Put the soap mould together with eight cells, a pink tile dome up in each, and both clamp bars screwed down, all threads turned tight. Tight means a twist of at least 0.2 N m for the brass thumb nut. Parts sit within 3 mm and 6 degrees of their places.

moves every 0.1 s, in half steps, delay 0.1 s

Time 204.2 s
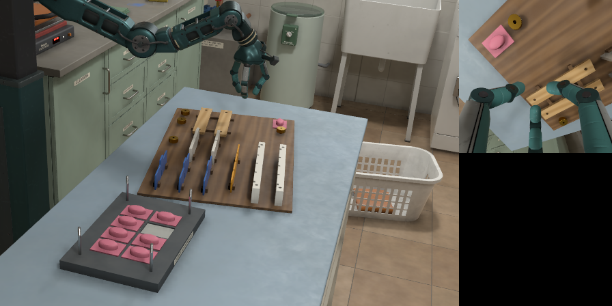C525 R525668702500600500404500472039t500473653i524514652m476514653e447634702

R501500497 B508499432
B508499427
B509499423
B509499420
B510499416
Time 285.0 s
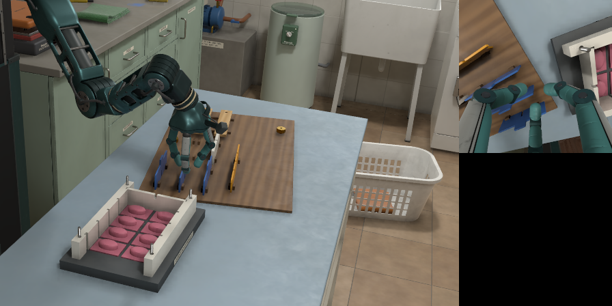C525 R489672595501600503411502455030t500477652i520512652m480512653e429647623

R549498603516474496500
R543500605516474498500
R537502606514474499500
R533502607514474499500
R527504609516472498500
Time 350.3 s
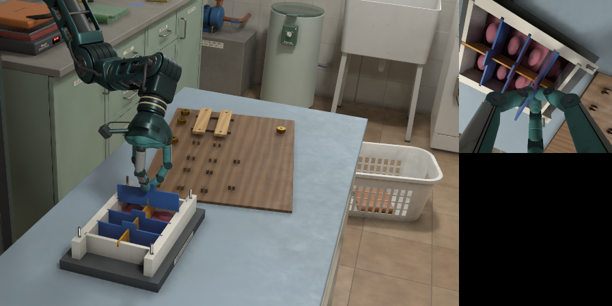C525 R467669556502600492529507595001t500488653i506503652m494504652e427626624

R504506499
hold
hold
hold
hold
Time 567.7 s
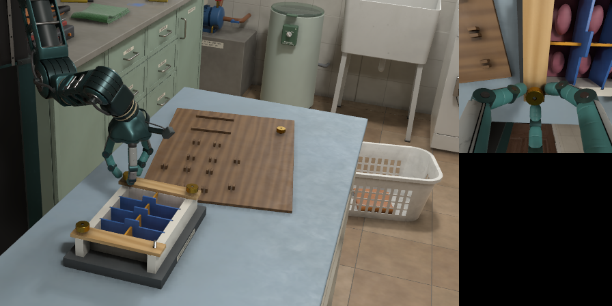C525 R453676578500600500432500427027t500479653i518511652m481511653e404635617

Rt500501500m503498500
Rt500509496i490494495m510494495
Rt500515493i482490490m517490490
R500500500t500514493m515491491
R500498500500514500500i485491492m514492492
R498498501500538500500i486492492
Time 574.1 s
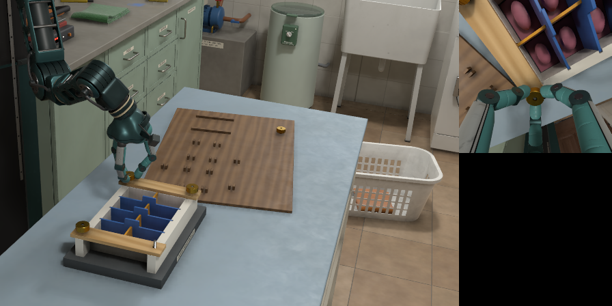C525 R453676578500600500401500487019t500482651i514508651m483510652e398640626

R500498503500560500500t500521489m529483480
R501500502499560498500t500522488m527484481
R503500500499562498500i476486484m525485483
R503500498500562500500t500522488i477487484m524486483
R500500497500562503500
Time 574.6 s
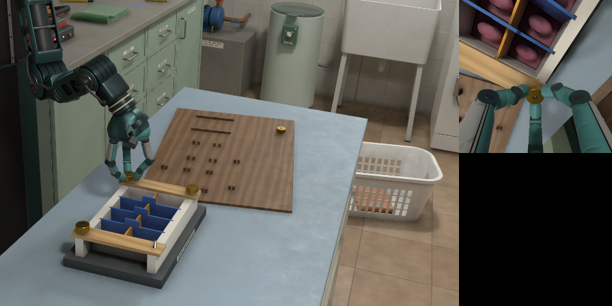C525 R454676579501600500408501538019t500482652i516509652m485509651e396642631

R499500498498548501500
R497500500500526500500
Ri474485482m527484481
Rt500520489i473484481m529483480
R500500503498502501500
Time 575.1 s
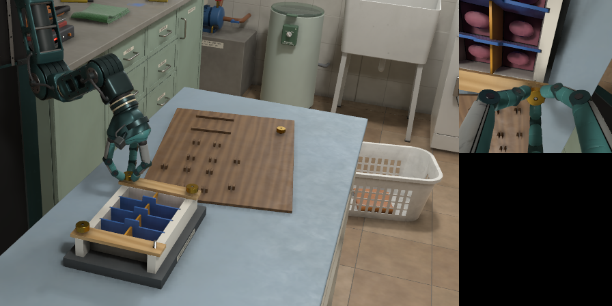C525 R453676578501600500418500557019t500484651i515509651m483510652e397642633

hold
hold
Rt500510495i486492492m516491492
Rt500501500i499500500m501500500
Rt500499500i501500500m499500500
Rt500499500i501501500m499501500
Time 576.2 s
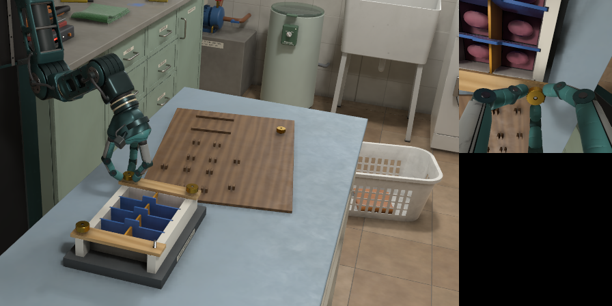C525 R453676578500600500418500557030t500477651i520511651m479512652e397642633

Rt500498501
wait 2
R500480500t500501500i498499500m502499500
R500456500498500497500t500505498i494496498m506496498
R502430499491500491500t500501500i500500501m500500501
R504412499486500483500t500499501i502501501m498501501
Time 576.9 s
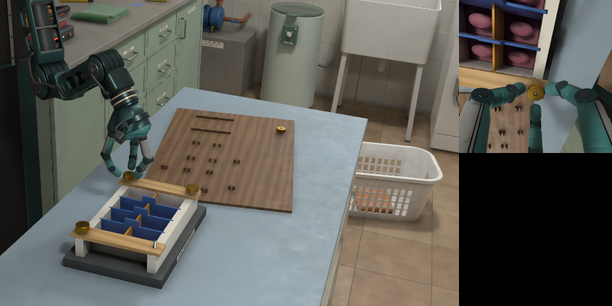C525 R453670578502600498418502557029t500476651i519511651m481511651e397642632

R513398498480498480500
R522394496480496480500
R537396490480492480500
R552406487482490481500
R570418484484490484500
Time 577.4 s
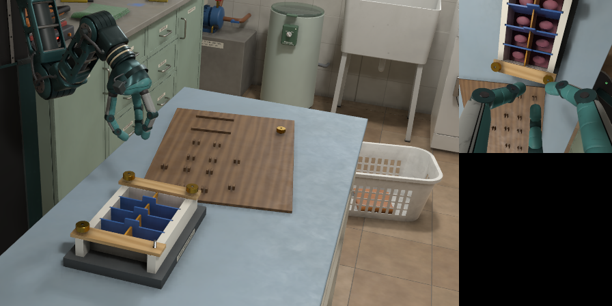C525 R460644576520596482419527552035t500474653i522513653m478513653e403640628

R584432484488488487500
R597448484490486490500
R604464487493484493500
R610480492498484497500
R613490495500484500500
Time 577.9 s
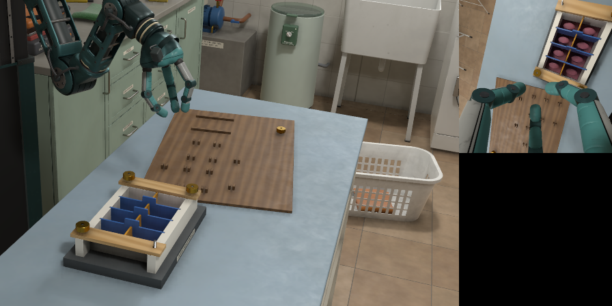C525 R484629572531592476416538539035t500474653i522513653m478513653e418631620

R613498500501484504500
R614500501503484508500
R615504506507484513500
R614506511508484514500
R605508516509484516500
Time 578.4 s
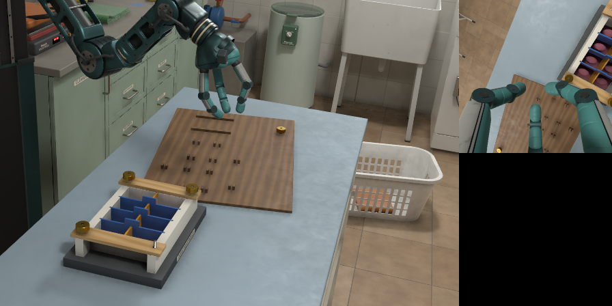C525 R513629573526595484409530528035t500474653i522513653m478513653e437613616

R595510515509486516500
R579516514508490514500
R561526513505492511500
R539526509503494508500
hold
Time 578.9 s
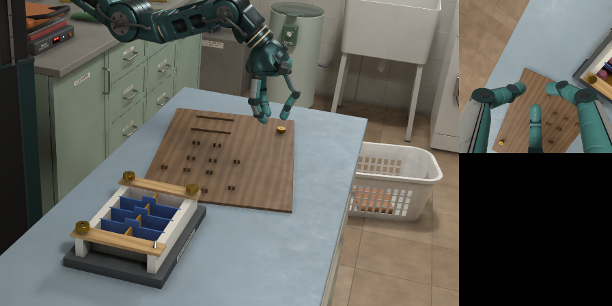C525 R533632577515599492403516520035t500474653i522513653m478513653e450593614

R503506500
hold
hold
B500500503
R500500500 B500500512
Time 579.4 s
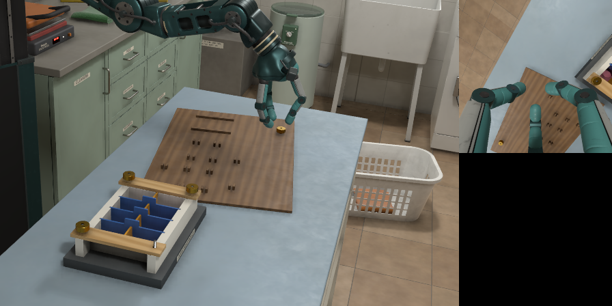C525 R535634577514599493403515519035t500474653i522513653m478513653e451590614

B500500525
R501500504 B500500539
R502500506 B500500551
B500500562
R502500503 B500500570
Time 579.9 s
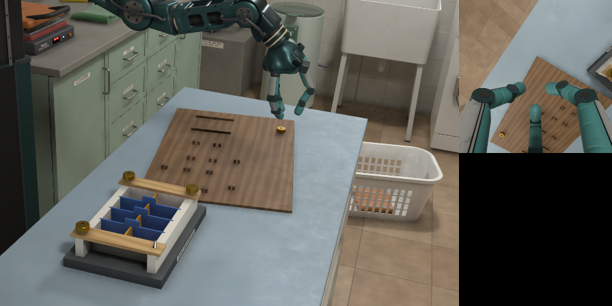C525 R542634595515599494402515509035t500474653i522513653m478513653e456590624

B499500576
B499500579
R498498501 B499500580
B499500579
B499500575
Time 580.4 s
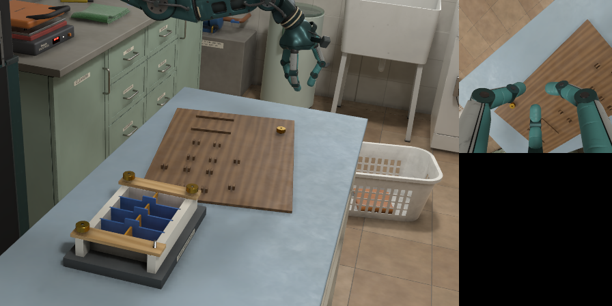C525 R555634651516599499403515480035t500474653i522513653m478513653e464590655

B499500569
B499500561
B499500549
R500500496 B500500538
B500500525
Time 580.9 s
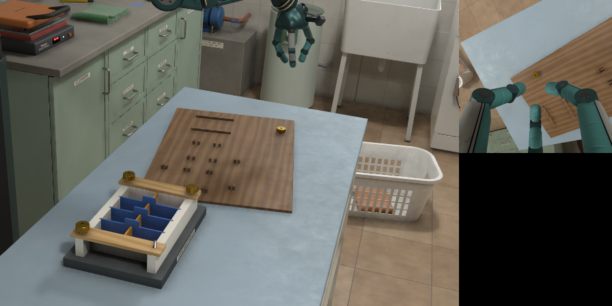C525 R553634691515599502409515461035t500474653i522513653m478513653e464590673

R502500496 B499500511
R502500494
hold
hold
hold
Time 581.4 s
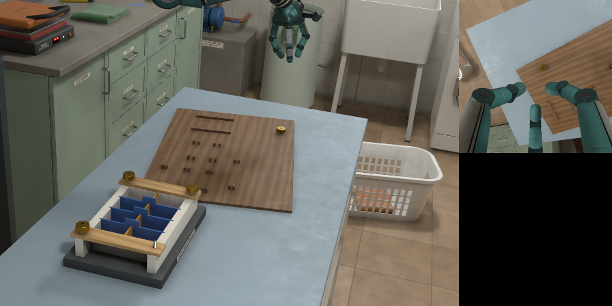C525 R552634698515599503411515456035t500474653i522513653m478513653e463590677

hold
hold
R500504500
R500514498e500514500
R500528498e500528500
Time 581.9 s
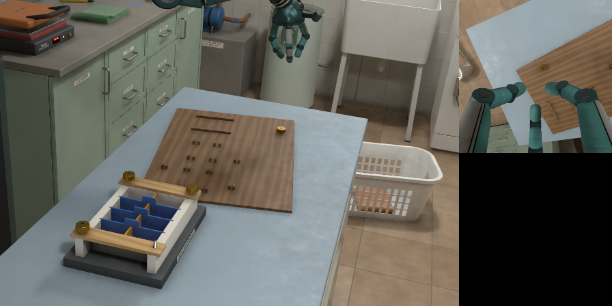C525 R552635699515599503411515456035t500474653i522513653m478513653e463591677

R500538500e500540500
R500546502e500544500
R500552502e498546500
R500548500e500544500
R500546500e500544500
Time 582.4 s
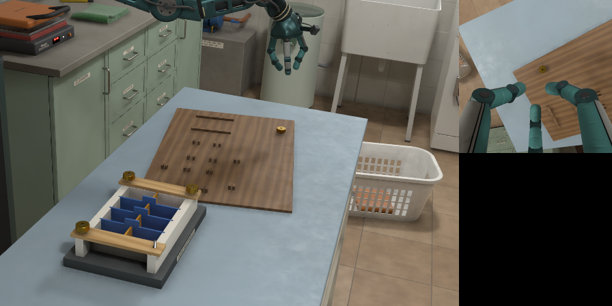C525 R552645699515599503411515457035t500474653i522513653m478513653e463600677

R500544498e500544500
R500542500e500544500
R500540500e500544500
R500544500e500544500
R500542500e500542500
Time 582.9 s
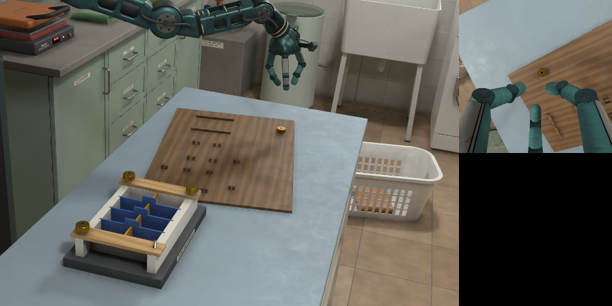C525 R552658698515599503411515457035t500474653i522513653m478513653e463613677

R500542500e500542500
R500542500e500542500
R500540500e500542500
R500542500e500542500
R500540500e500542500
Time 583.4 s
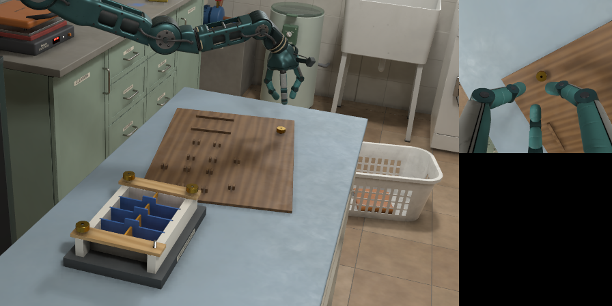C525 R552669698515599503411515457035t500474653i522513653m478513653e463624677

R500542500e500542500
R500542500e500542500
R500542500e500542500
R500538500e500542500
R500530500e502540500
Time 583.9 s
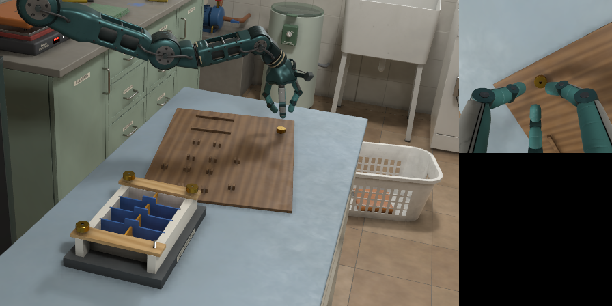C525 R552679698515599503411515457035t500474653i522513653m478513653e463633677

R500518500e502528500
hold
hold
hold
hold
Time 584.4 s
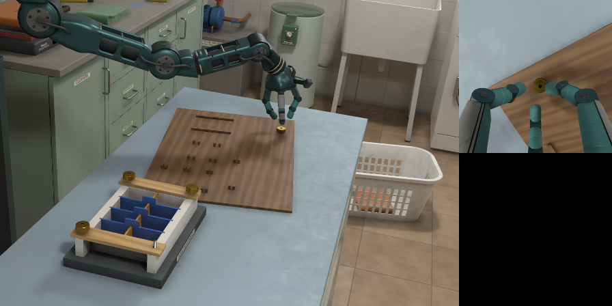C525 R552683698516599503411515457035t500474653i522513653m478513653e463639677

hold
R500522492
R502540488500502500500
R500548490
R500538496
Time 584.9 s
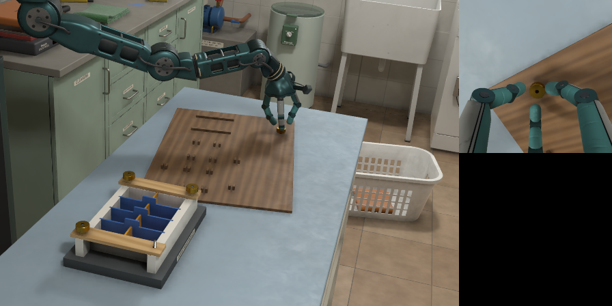C525 R552689697515599503411515457035t500474653i522513653m478513653e463640677

R500526500
hold
hold
hold
Rt500504500i497498500m501499501
Rt500506500i495497500m503498501
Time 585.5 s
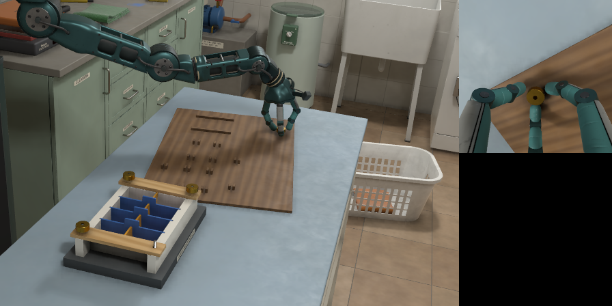C525 R552692697515599503411515457034t500475653i522513653m479512652e462640677

Rt500506500
Rt500505499i495497499m504498500
Ri496498500m504497500
Rt500507497i491495496m508495496
Rt500514493i483490490m516491491
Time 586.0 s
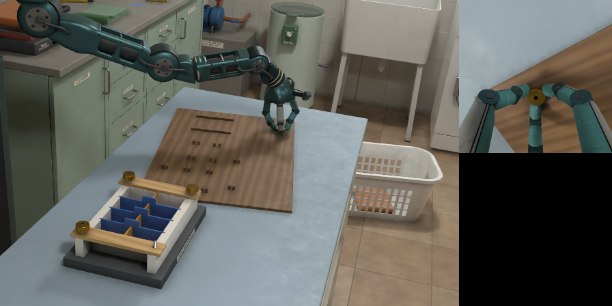C525 R552692697515599503411515457023t500481652i517510653m483510652e462640677

Rt500517492i479488487m519489488
R500502500t500515493i481489489m517490490
R500492498t500515493i481489488m518490490
R500478498
R500452500
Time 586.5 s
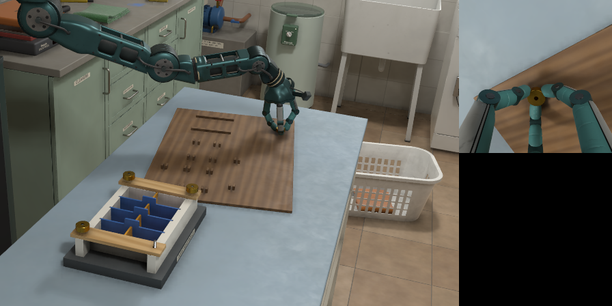C525 R552691697515599503411515457020t500483652i516509652m484509651e462641677

R500430502
R500414502
R500410500
R500416500
R500430500
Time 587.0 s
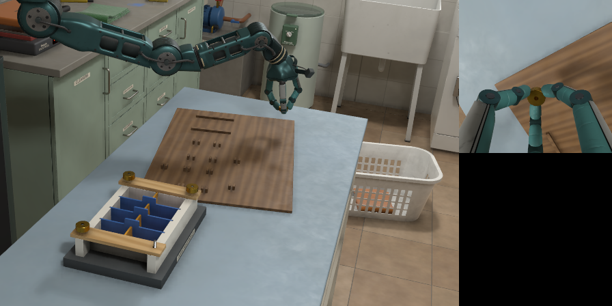C525 R552672697516599503411515457020t500483652i516509652m484509651e464636677

R500460500
R500484500
hold
hold
B499500497
B496500488
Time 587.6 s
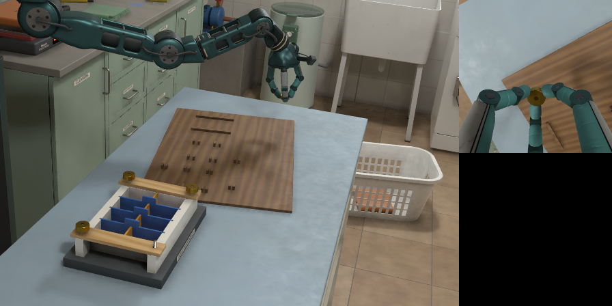C525 R552665697515599503411515457020t500483652i516509652m484509651e465631677

B491500475
R498498496 B487500462
B483501450
R498498496 B479501439
R500500496 B475501431
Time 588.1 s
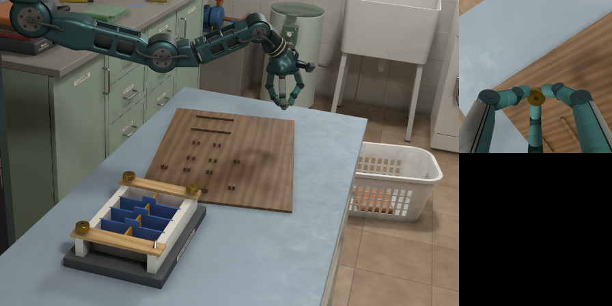C525 R549665673516599500406515469020t500483652i516509652m484509651e459631662

R498498498 B474502426
B473502422
B472502421
R500500500 B472502423
B474502425
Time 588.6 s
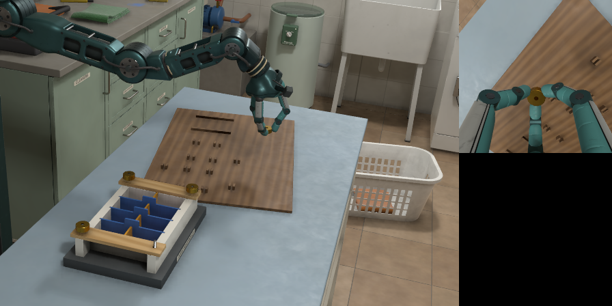C525 R530665624515599496401515495020t500483652i516509652m484509651e441631638

B477502432
B479501440
B483501450
R502502503 B486501460
R502500503 B491501473
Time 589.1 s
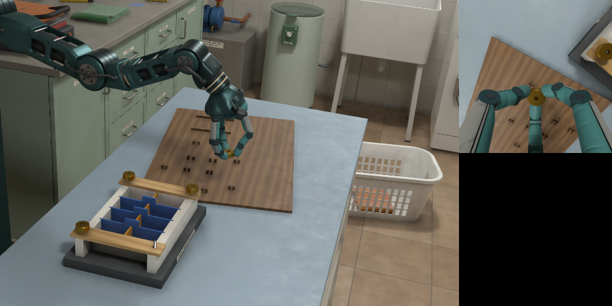C525 R509665592514599493402515516020t500483652i516509652m484509651e426631625

Ri480488488m518491490 B496500487
R505500504
hold
hold
hold
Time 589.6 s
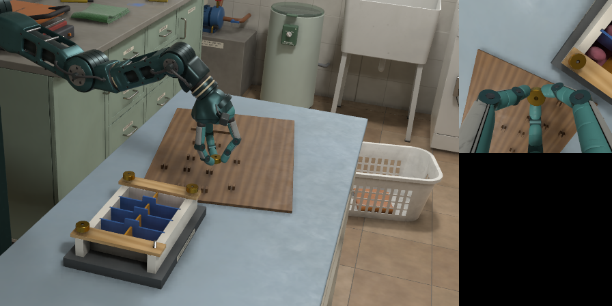C525 R503665586514599493403515521020t500483652i516509652m484509651e422631623

hold
hold
hold
hold
B505500493
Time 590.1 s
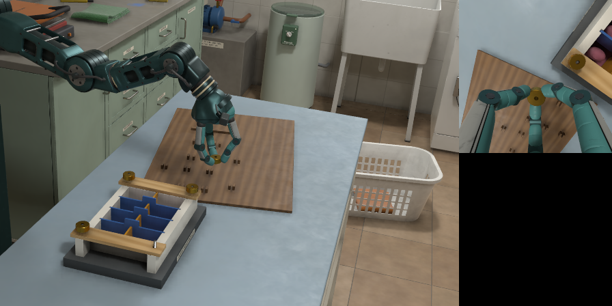C525 R503665585514599493403515521020t500483652i516509652m484509651e422631623

B515500479
R499500496 B528499460
R503506490 B540498443
R503508487 B547497433
B551497429
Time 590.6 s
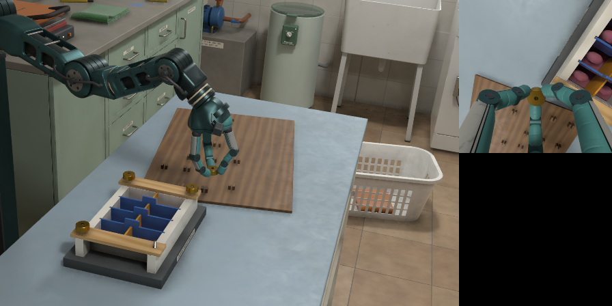C525 R500665558513599491406515532020t500483652i516509652m484509651e425631600

R497498497 B551497429
B546497435
B538498445
R499498504 B527498462
B515499481
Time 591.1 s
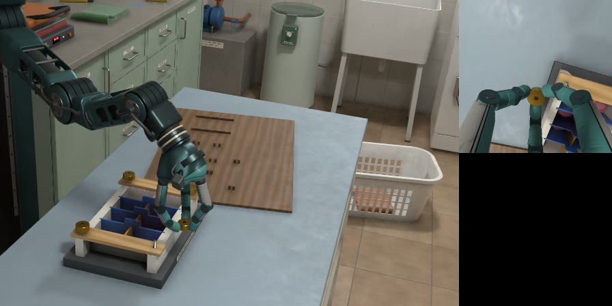C525 R487665506510599489416515552020t500483652i516509652m484509651e423631567

Ri480488487m518491490
R502494511i480487487m518491490
Ri480487487m518491490
Ri480487487m518491490
Ri480487487m518491490
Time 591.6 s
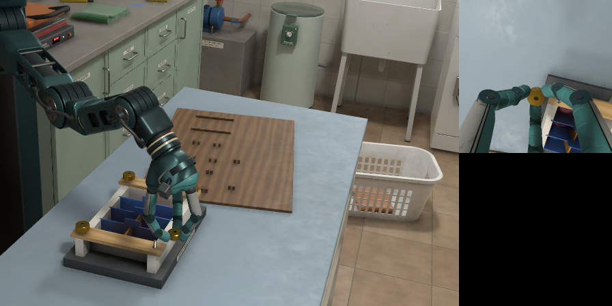C525 R486665503510599488417515554020t500483652i516509652m484509651e424631566

Ri480487487m518491490
Ri480487487m518491490
Ri480487487m518491490
Ri480487487m518491490
Ri480487487m518491490
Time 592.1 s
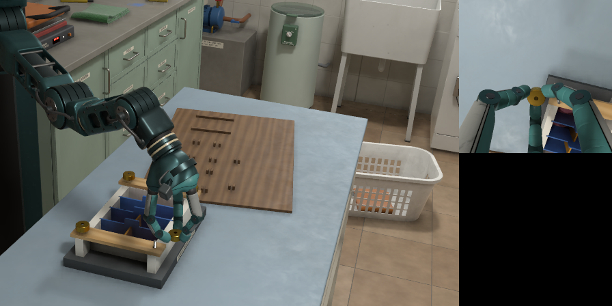C525 R486665503510599488417515554020t500483652i516509652m484509651e424631566

R496500502i480487487m518491490
R484498513i480487487m518491490
R470498528502500501500i480487487m518491490
R455506540i480487487m518491490
R452516540503500502500i480487487m518491490
